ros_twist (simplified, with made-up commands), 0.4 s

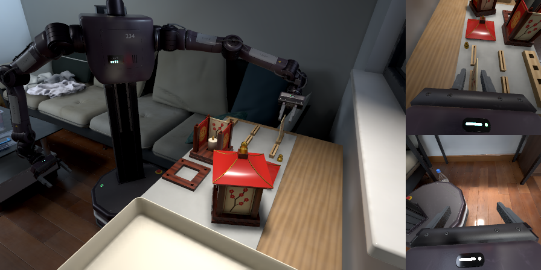R 102 -364 523, 58 58 -58, 71 -71 0, 110. L 523 617 882, 44 -60 -67, -80 -60 0, 34. Base. Camera 1232 -169 1338, -77 40 -50, 44 90 5

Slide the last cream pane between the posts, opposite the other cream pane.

right_twist: {linear: {x: 0.000, y: 0.000, z: 0.000}, angular: {x: 0.00, y: 0.00, z: 0.00}}
right_gripper: {position: 0.110}
left_twist: {linear: {x: 0.010, y: -0.016, z: -0.017}, angular: {x: 0.00, y: 0.01, z: 0.00}}
left_gripper: {position: 0.000}
cmd_vel: {linear: {x: 0.000, y: 0.000}, angular: {z: 0.000}}
